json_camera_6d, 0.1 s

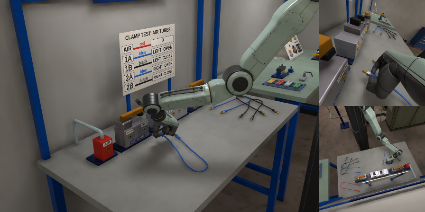R 11 141 1372, -19 81 55, 79 -20 58, 0, tips 22 41 128, 25 68 130, 8 53 79, -13 50 71. Base. Camera 689, -2 -92 -38
{"arm": {"position": [0.011, 0.141, 1.372], "rotation": [-0.581, -0.547, 0.603, 0.791, -0.204, 0.577], "gripper": 0.000, "thumb": [0.022, 0.041, 0.128], "index": [0.025, 0.068, 0.130], "middle": [0.008, 0.053, 0.079], "ring": [-0.013, 0.050, 0.071]}, "base": [0.000, 0.000, 0.000]}

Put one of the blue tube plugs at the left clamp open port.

{"arm": {"position": [-0.004, 0.130, 1.353], "rotation": [-0.642, -0.524, 0.560, 0.725, -0.177, 0.666], "gripper": 0.000, "thumb": [0.025, 0.055, 0.122], "index": [0.028, 0.055, 0.123], "middle": [0.008, 0.053, 0.077], "ring": [-0.013, 0.050, 0.069]}, "base": [0.000, 0.000, 0.000]}
